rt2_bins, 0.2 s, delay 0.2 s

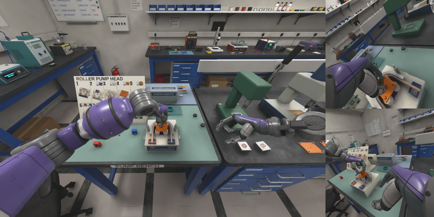R 386 -236 185, -19 68 -71, 96 27 0, 26, tips 15 18 124, 15 75 125, 6 44 74, -10 40 66. L 497 7 132, 0 1 -100, -88 47 0, 16, tips 17 -32 124, 24 -64 125, 5 -63 125, -10 -40 59. Base. Head 0 41. Camera 134 0 545, 75 0 -66, 0 -100 0

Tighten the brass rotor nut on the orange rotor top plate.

0 128 128 128 128 128 128 186 128 128 128 128 128 128 128 128 128 128 128 128 129 128 128 128 128 49 251 128 128 128 128 128 128 128 128 128 128 127 127 128 128 128 128 128
